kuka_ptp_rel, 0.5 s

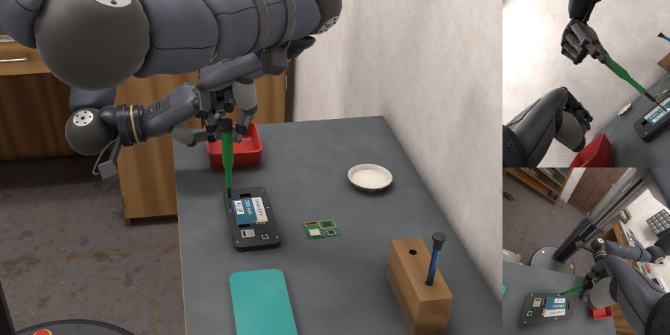R joints 61 26 -82 82 101 -94 -116, 419 -91 1026, -1 7 -100, -98 20 2, 3, tips 15 34 124, 16 59 125, 6 45 63, -10 43 56, -22 42 50. L joints 15 11 -89 78 -79 -96 103, 414 22 962, 84 25 -49, -51 3 -86, 0, tips 21 -44 80, 18 -48 125, 6 -43 74, -10 -40 67, -22 -39 60. Torso joints 920. Base. Camera 509 -868 1489, -6 83 -56, 100 7 -1

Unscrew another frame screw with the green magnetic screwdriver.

R: PTP_REL {A1 -9.57, A2 16.39, A3 6.15, A4 19.73, A5 -11.00, A6 34.33, A7 51.63}
R: GRIP(0.0)
R: SET_thumb({thumb_x 0.6, thumb_y 0.9, thumb_z 0.0})
L: PTP_REL {A1 -0.01, A2 0.05, A3 0.02, A4 -0.12, A5 0.03, A6 0.05, A7 0.22}
